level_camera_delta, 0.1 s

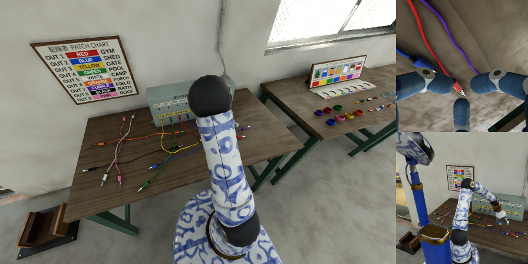R 171 621 584, 32 91 27, 71 -42 56, 21, tips 0 -18 132, 16 9 133, -16 9 133. Base. Camera 705, 0 75 66, 100 0 0

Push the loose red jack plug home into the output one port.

R554507484497527502499t500500500i500501500m500500500 B500500500
